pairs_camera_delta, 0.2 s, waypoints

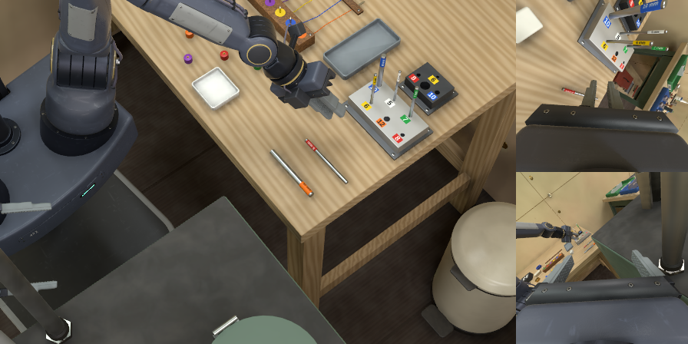R -330 115 1249, 95 -6 31, 9 99 -8, 110. L 142 -115 1515, 64 49 58, 70 -7 -71, 20. Camera 1383, -4 -46 -88

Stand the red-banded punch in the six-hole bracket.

R: position x=+0 y=+0 z=+0 rotation rx=-0.1 ry=+0.0 rz=+0.0 | L: position x=-10 y=+16 z=+4 rotation rx=-13.6 ry=-7.0 rz=-2.1
